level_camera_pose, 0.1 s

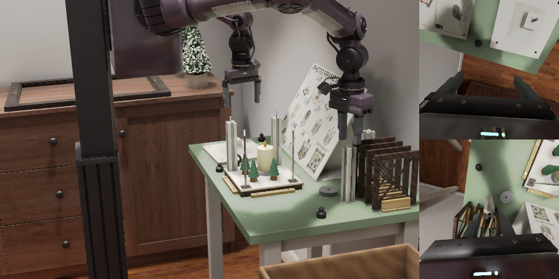R 344 500 1507, 0 100 0, -55 0 84, 40. L 93 546 2088, 0 100 0, -90 0 -43, 110. Base. Camera 682, -1 31 95, 100 4 0
R586625627500600500445500584040 L523636772500600500410500457110 B500500500

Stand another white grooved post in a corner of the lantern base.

R586630627500600500446500584040 L523637772
